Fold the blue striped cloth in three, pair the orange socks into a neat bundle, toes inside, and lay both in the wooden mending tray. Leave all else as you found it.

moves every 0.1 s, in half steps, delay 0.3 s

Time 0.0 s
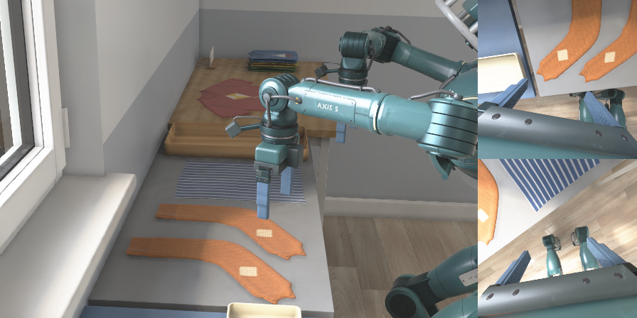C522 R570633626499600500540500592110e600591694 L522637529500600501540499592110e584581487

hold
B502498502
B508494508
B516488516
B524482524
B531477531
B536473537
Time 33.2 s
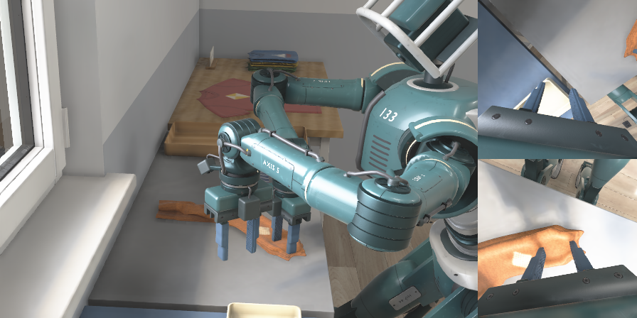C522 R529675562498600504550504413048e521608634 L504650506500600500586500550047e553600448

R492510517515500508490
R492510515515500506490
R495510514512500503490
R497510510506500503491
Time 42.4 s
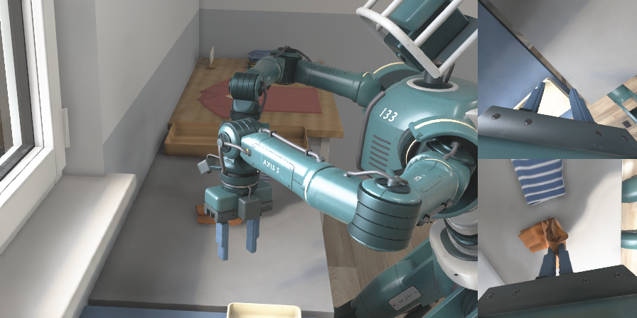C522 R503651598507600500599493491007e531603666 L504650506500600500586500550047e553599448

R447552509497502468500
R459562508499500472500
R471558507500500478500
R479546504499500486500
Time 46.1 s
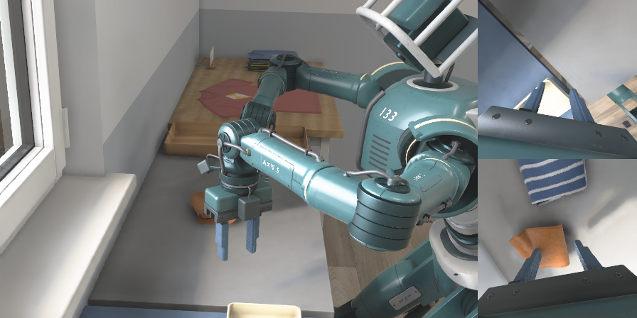C522 R502670600478597503597522491071e533608670 L504650506500600500586500550047e553599448

hold
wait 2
R494506501500500504460
R488504503501500510460
R480506502502500516460
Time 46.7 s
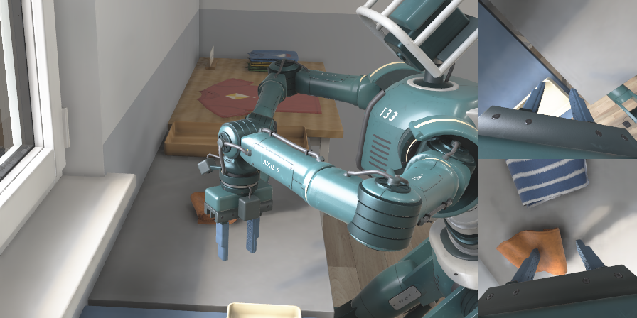C522 R502674600477597502597523491071e533610670 L504650506500600500586500550047e553599448

R480506502502500518460
R477504504502500522460
R482502502502500522490
R486500501502500518490
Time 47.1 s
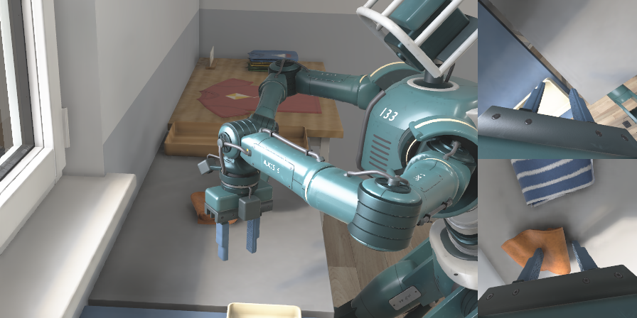C522 R500673600469595503595531491048e533611670 L504650506500600500586500550047e553599448

R490500501503500514490
R492502501501500508490
R498504502500500502490
R500504502500500500490
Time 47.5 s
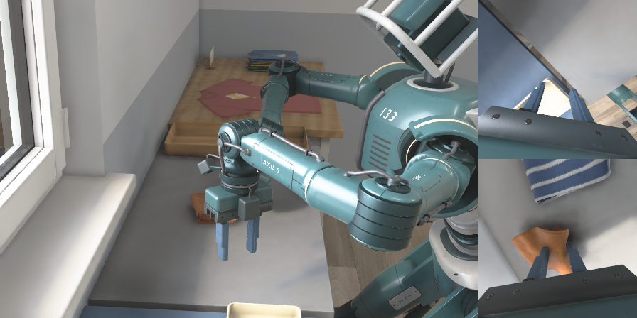C522 R496673600456589504589545492026e533611670 L504650506500600500586500551047e553599448

R500504500500500500491
R500504500500500500491
R500506502500500498492
R500506502500500498492
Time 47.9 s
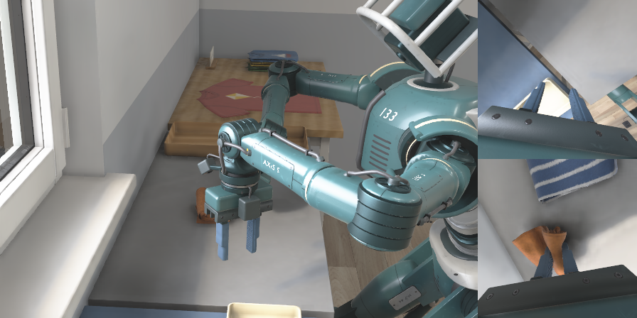C522 R496673600453588504588547492017e534611671 L504650506500600500586500550047e553599448

R500506500500500498492
hold
hold
hold
